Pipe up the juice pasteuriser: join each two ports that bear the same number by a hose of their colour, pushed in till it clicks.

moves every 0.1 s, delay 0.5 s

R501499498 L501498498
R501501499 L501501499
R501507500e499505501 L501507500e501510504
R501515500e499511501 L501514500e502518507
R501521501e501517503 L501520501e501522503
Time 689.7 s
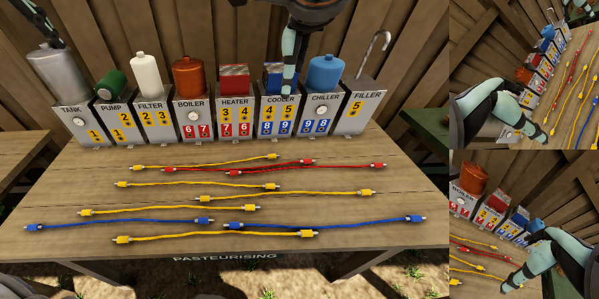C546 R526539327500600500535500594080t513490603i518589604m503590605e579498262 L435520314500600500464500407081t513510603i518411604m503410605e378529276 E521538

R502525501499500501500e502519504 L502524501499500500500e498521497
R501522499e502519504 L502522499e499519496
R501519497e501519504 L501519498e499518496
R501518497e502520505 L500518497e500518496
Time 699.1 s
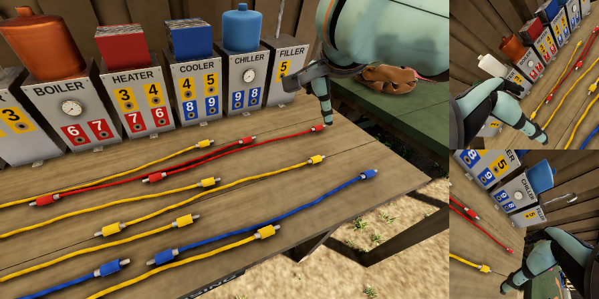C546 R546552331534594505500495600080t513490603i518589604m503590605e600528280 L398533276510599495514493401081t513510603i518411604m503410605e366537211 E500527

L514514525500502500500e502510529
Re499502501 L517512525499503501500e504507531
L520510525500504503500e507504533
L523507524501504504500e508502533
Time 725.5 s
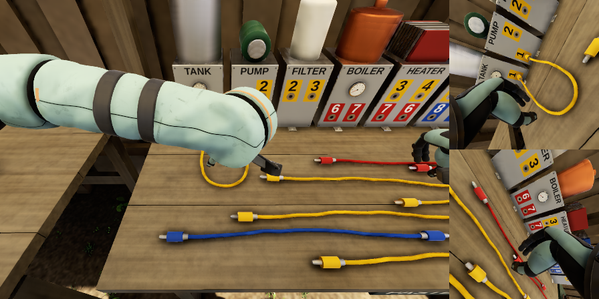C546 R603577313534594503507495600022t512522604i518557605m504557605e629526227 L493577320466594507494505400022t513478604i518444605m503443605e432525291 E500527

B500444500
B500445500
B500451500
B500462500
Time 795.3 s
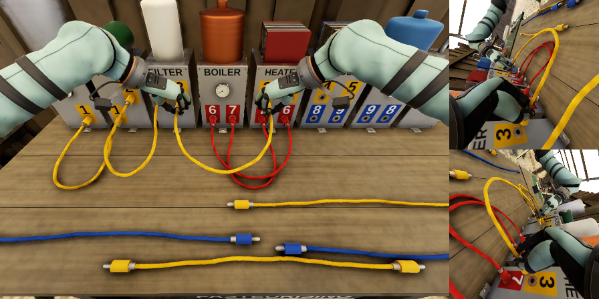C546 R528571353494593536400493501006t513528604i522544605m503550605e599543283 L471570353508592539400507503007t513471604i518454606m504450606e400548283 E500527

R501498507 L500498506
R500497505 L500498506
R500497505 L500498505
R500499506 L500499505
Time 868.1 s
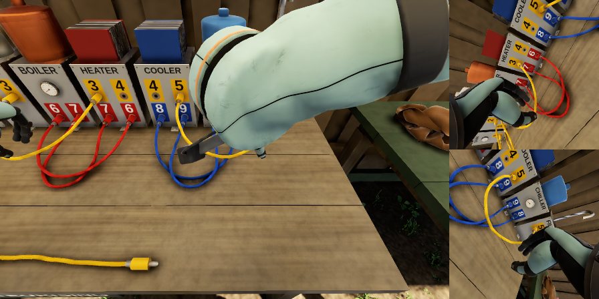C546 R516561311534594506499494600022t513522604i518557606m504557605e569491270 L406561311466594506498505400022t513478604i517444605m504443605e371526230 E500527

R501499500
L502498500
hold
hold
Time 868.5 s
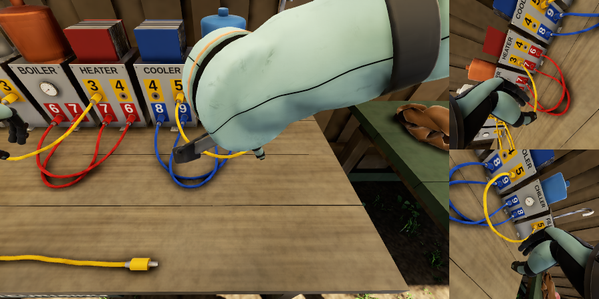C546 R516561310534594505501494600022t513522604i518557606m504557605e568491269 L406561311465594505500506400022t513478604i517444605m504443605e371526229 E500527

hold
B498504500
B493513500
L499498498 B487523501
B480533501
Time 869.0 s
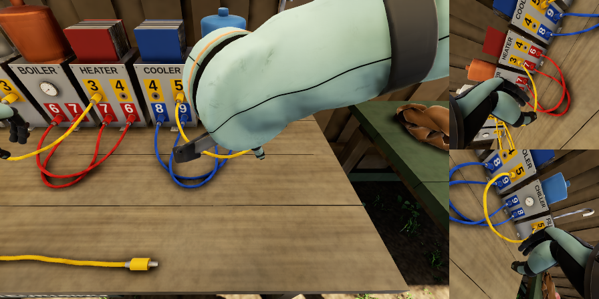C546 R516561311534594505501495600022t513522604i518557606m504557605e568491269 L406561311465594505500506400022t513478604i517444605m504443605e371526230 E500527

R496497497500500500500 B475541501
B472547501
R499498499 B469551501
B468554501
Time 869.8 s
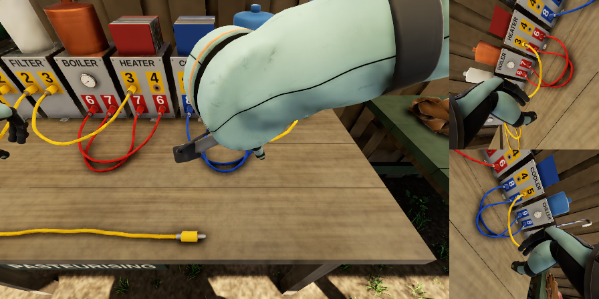C546 R516561310534594505501495600022t513522604i518557606m504557605e571491271 L406561311465594505500506400022t513478604i517444605m504443605e374525231 E500527

B481532501
B487523500
B493513500
hold
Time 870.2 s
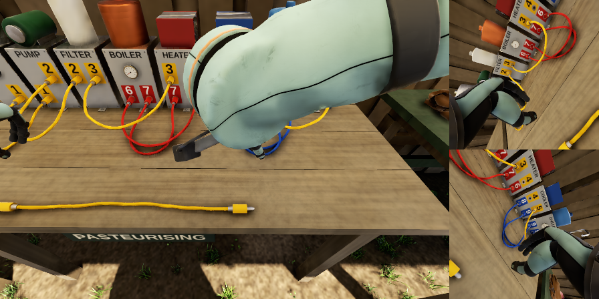C546 R516561311534594505501495600022t513522604i518557606m504557605e570491270 L406561311466594505500506400022t513478604i517444605m504443605e372526231 E500527

hold
hold
hold
hold
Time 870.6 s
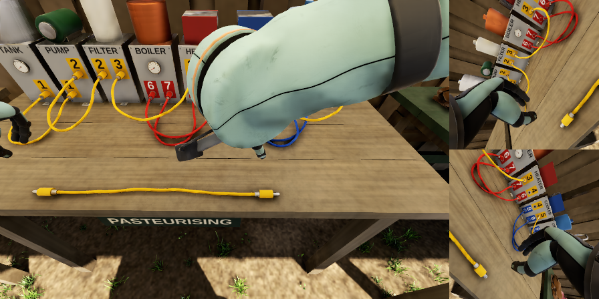C546 R516561311534594505501495600022t513522604i518557606m504557605e571491271 L407561312466594505500506400022t513478604i517444605m504443605e373526232 E500527

hold
hold
hold
hold
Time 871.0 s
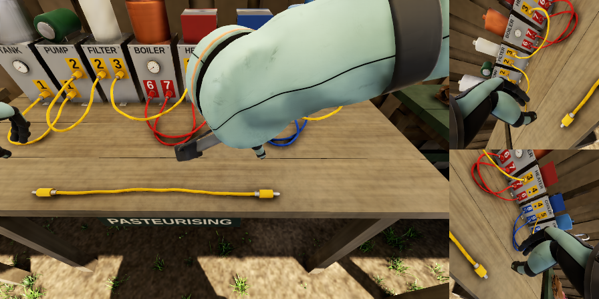C546 R516561311534594504501495600022t513522604i518557606m504557605e568491269 L406561311465594505500505400022t513478604i517444605m504443605e370525230 E500527

hold
R501507498 L501507498
R501517497 L501516497
R502526497 L502525497
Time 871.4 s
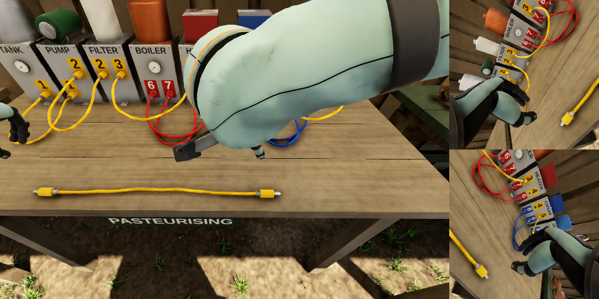C546 R516561311534594505501495600022t513522604i518557606m504557605e568491270 L406561311465594505500506400022t513478604i517444605m504443605e371526230 E500527

R502532496 L502532497
R502533496 L502533497
R502530495 L502530497
R501522496 L502522497500501499500
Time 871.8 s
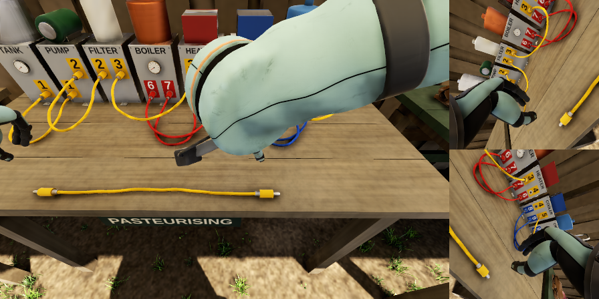C546 R516564311534594505501495600022t513522604i518557606m504557605e568491270 L406564311465594505500506400022t513478604i517444605m504443605e371526230 E500527

R501514497 L501513497
R501506498 L501505498
hold
hold
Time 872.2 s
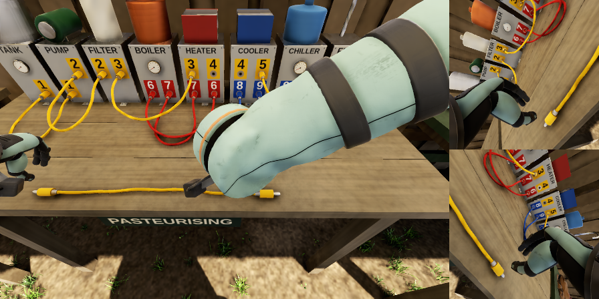C546 R516578309534594504501495600022t513522604i518557606m504557605e564496275 L406578310465594505500506400022t513478604i517444605m504443605e370527230 E500527

L501498499
hold
hold
L501498498
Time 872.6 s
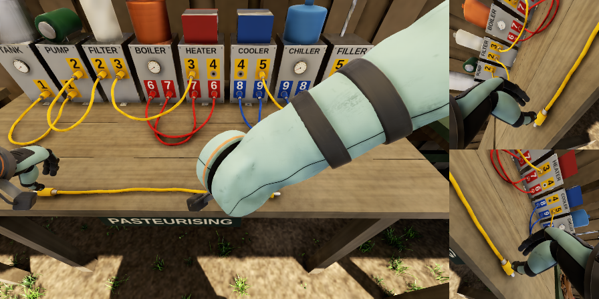C546 R516584308534594504501495600022t513522604i518557606m504557605e562499278 L406584310466594505499505400022t513478604i517444605m504443605e370528231 E500527

R501498498
hold
L500498499
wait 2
R504506500 L498506499
R507514500501501500500 L496514500500499501500
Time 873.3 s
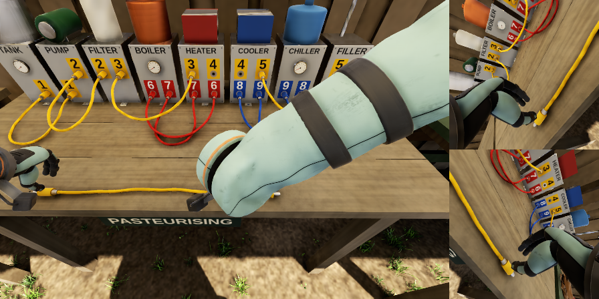C546 R516584308534594504501495600022t513522604i518557606m504557605e562499278 L407584309466594505499505400022t513478604i517444605m504443605e370528231 E500527

R507519500 L496518500
R506520500 L497519500
R504517499 L498516499
R502512498 L500511499
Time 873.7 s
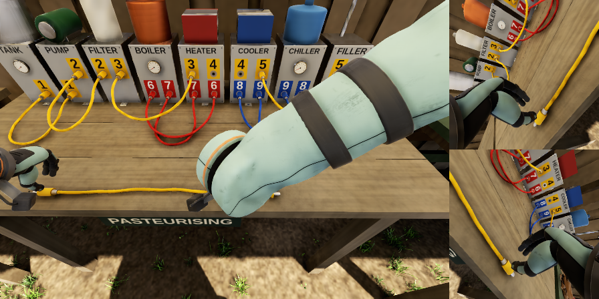C546 R516584308534594505501495600022t513522604i518557606m504557605e562499278 L406585309466594506499505400022t513478604i517444605m504443605e370528230 E500527

R501507498 L501506499
R501503499 L501503499
hold
Lt501501501i500500501
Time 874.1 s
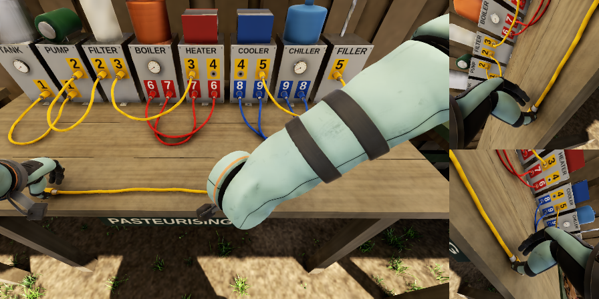C546 R519593309534594505502494600022t513522604i518557606m504557605e561504281 L404593310465594505500505400022t513478604i517444605m504443605e370529232 E500527

Lt501496500i500502500m500501500
Ri500500499 Lt502489497i500506498m500504499
Rt501502500i500496499m500498500 Lt502482494i500511496m500506498
Rt501504500i500494500m500495500 Lt502483494m500506498
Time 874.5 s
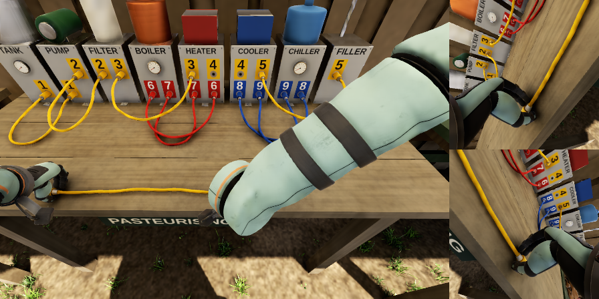C546 R519596309534594505502494600022t512522604i518557606m504557605e559506283 L404596310465594505500505400021t512477604i517444605m504443605e370531234 E500527

R502500500500500499500t501504500i500496500 Lt501489496i500507498m500506498
Rt501505500i500496500m500495500 Li500506499m500505499
Rt501504500i500495500m500495500
Rt500499500m500499500 Lt501489496i500507498m500506498
Ri500495500m500501500 Lm500506498
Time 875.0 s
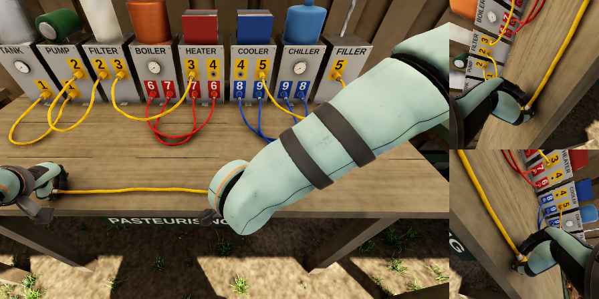C546 R519596309534594505502494600021t512522604i518556605m504557605e560506283 L404596310465594505500505400010t513469602i517448603m504445604e370531234 E500527

Rt500499500i500493500
Ri500493500
Rt500501500i500492499m500499500
Rt501509498i500492497m500496499
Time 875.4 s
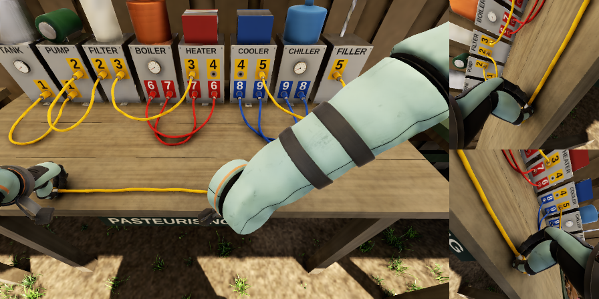C546 R519596309535594505502494600014t512525605i518552605m504552606e559506283 L404596310465594505500506400008t513468602i518449604m504446605e370531234 E500527

Rt502516495i499487494m500493497
Rt502521493i499485493m500492497
hold
hold
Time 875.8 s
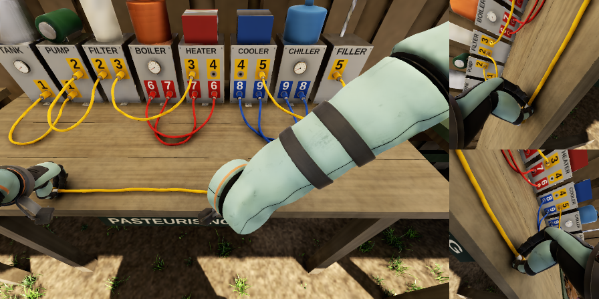C546 R519596309535594505502494600014t512524605i518549607m504553606e559506283 L404596310465594505500506400008t513468602i518449604m503446605e370531234 E500527

hold
hold
R501490498 L500488499
R500477498499498500500 L500475499500501500500
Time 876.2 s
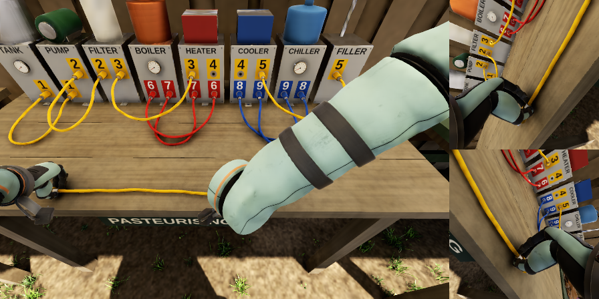C546 R519596309535594505502494600007t513528604i518545606m503550605e559506283 L404596310465594505500506400008t513468602i518449604m503446605e370531234 E500527

R501461498500495500500t501516494i497489495 L501460498500505500500t500493498i500504499m500504499
R501452498500490501500t500513496i497491496m500495498e530484484 L503452498500511500500
R502456499500482500500t501514495i498490496e540493487 L508455499500518500500i499505499m500505499
R503464502500475500500t501516495i499488495m500494498 L514463502500524500500t501490496i499507498m500506498
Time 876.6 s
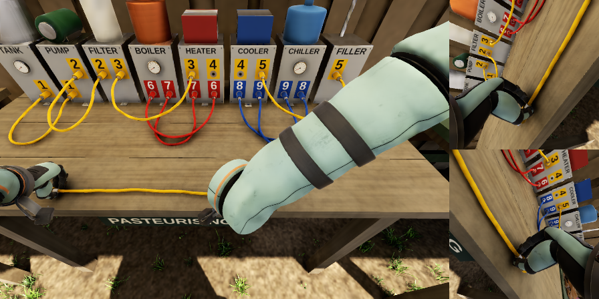C546 R519596309535594505502494600007t513528604i519545606m503550605e559506283 L404596310465594505500505400008t513468602i518450604m503446605e370531233 E500527

R505471507500473500500t501518493i499487494 L523471507500528500500t501488496i499508498m500507498
R507476510500472500500t501519493i498486494m501493497 L532476510500528500500t501486495i500509497
R509480512500472500500 L540479512500528500500
R509481513500472500500 L546480513500528500500m501507498
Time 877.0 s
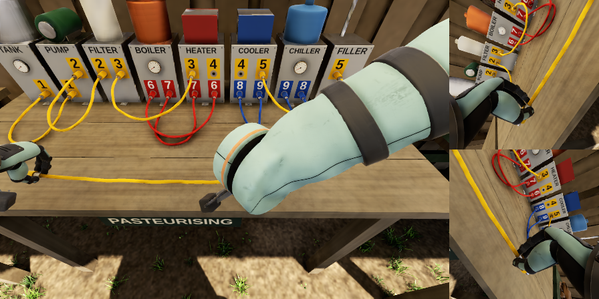C546 R519579309533594509489494599007t513528604i518545606m503550605e568498277 L405579310466594509487505401008t513469603i518449604m503446605e370527226 E500527

R505484513501473500500 L550483513501527500500e506502539
R501487514502475501500 L554488513501525499500e510500543
R498490514502476501500 L556491513501523498500
R496493513502477501500 L556493513502522498500
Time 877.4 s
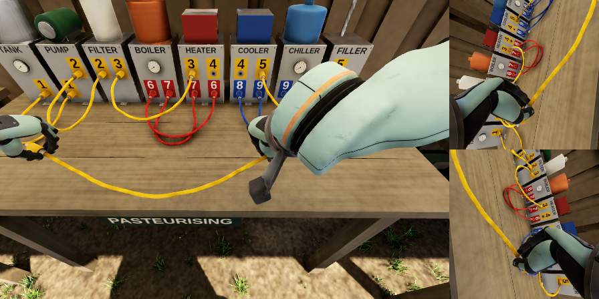C546 R521566312527594522450495586007t513528604i517545606m503550605e589502272 L416567314473594522448505415007t513469603i518450604m503447605e370525225 E500527

R493495512502479502500 L556495512503521498500
R491496512502480502500 L556497512502520497500
R490498512502481502500 L556498511502519497500
R490499511502482503500 L556498511503518497500
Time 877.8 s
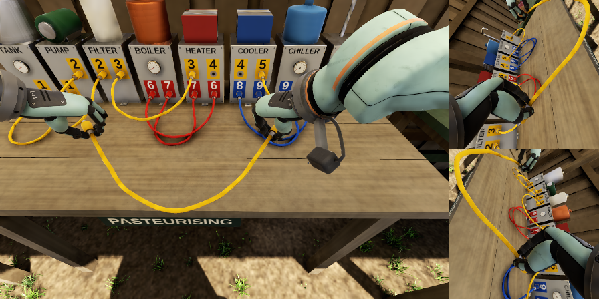C546 R521560319515594532420493560007t513528604i516545606m504550605e602510268 L440561320485594531419506442007t513469603i518450604m504447606e373526242 E500527

R490499510503484503500 L551499510502515497500
R491499509503486502500 L543500508502513497500
R493499505502490501500 L531499505502510498500e522507520
R495499502501494501500 L519499503501506499500e515503512
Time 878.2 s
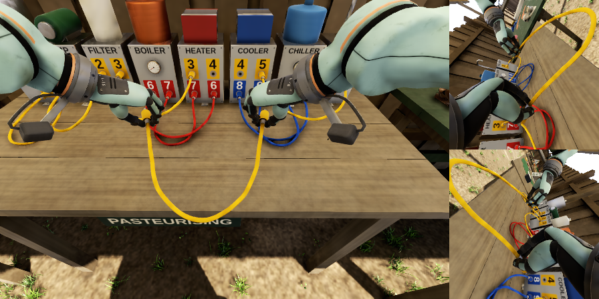C546 R517559325502593537405490531007t512528604i516545606m504550605e605516270 L465559326499593536405510471007t513469603i518450604m504447606e382528261 E500527

R497498500 L509498501
L502499499501500499500
hold
hold
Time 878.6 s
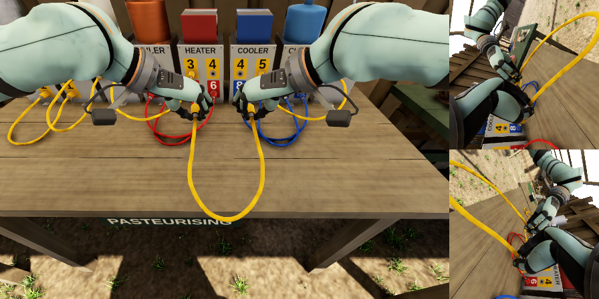C546 R513559330490592539401486508007t512528604i516545606m504550605e603522274 L487559331510592538401514494007t513469603i518450604m504447606e395532277 E500527

L500498499
R500499499
hold
R499500498
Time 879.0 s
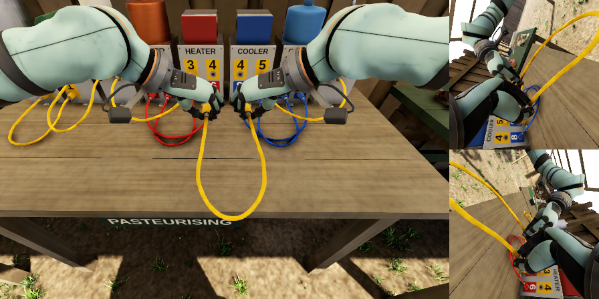C546 R512559331488591539401485504007t512528604i516545606m504550605e602524276 L490560332513592538401515498007t513469603i518451604m504447606e399533281 E500527

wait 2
R500498499
hold
B503500500
B513500500
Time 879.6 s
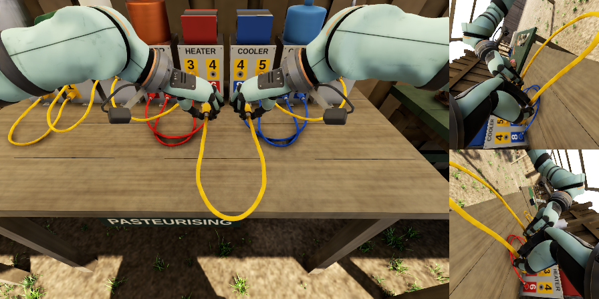C546 R512559331488591539401485505007t512528604i516545606m504550605e602524276 L490559332513591538401515497007t513469603i518451604m504447606e399533280 E500527

B526499499
B537499498
B545499498
B548499498
B546499498
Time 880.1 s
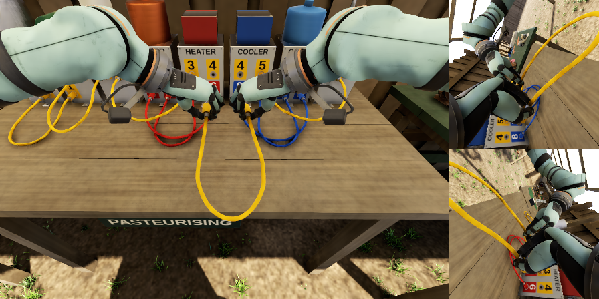C545 R512559332488591540401485504007t512528604i516545606m504550605e602525278 L490559332513591539401515498007t513469603i518451604m504447606e399534282 E500527

B540499498
B531499499
B518500499
hold
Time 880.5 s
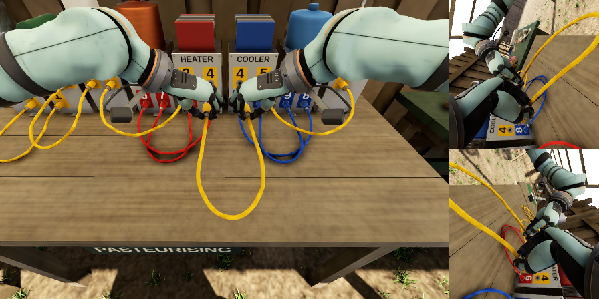C546 R512560332488591539401485505007t512528604i516545606m504550605e601525274 L490560332513592538401515497007t513469603i518451604m504447606e399534278 E500527

hold
hold
hold
hold
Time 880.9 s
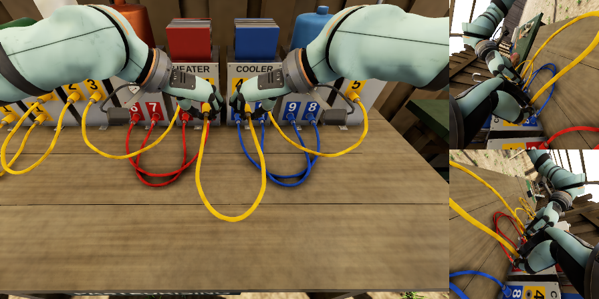C546 R512559330488591539401485505007t512528604i516545606m504550605e602524273 L490560331513592538401515497007t513469603i518451604m504447606e399533278 E500527

hold
hold
hold
hold
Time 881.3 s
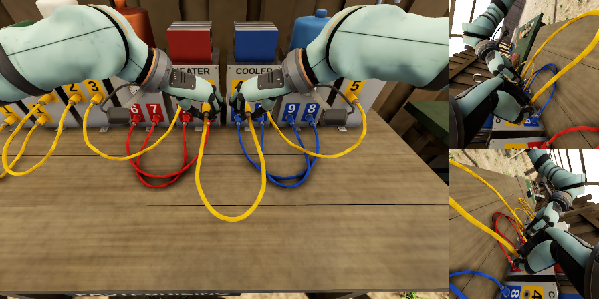C545 R512559331488591539401485504007t512528604i516545606m504550605e602524277 L490559332513591539401515498007t513469603i518451604m504447606e399533281 E500527

hold
hold
hold
hold
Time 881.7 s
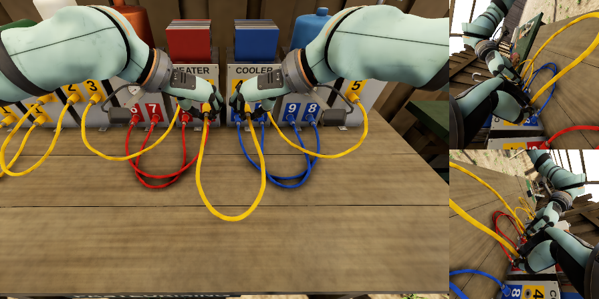C546 R512559331488591539401485505007t512528604i516545606m504550605e602524276 L490559331513591538401515497007t513469603i518451604m504447606e399533280 E500527

R499502506500501500500 L498502506500501500500
R498507515500502500500 L497507515499502500500
R496513525501503500500 L495513525498502500500
R496515531501504500500 L495516531498503500500
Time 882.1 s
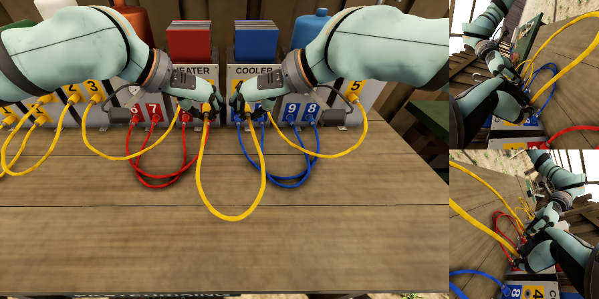C546 R512559331488591539401485505007t512528604i516545606m504550605e602524276 L490560332513591538401515497007t513469603i518451604m504447606e399533280 E500527

R497515532501503500500 L495515532498503500500
R497513529501502500500 L496512529
R498509521501502500500 L498509521500501500500
R500504513 L500504512
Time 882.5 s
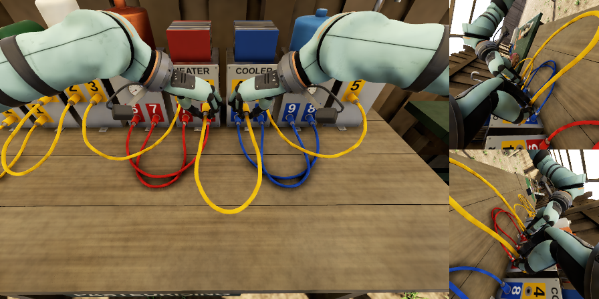C546 R511562336489591539401485507007t512528604i516545606m504550605e600526278 L489562337513592537401515499007t513469603i518451604m504447606e400535282 E500527

R500500506 L500501505
hold
hold
hold
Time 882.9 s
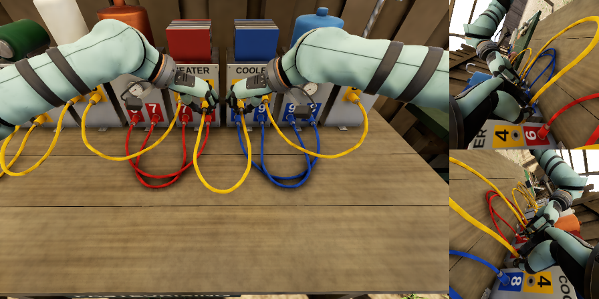C546 R510569350490591540402485510007t512528604i516545606m504550605e593532284 L487569350515593534401515503007t513469603i518451604m504447606e407542286 E500527

R500499504 L500498504
R500499509 L500498509
R500499509e491503505 L500498509
R500498507 L500498507
R500497506 L500498506
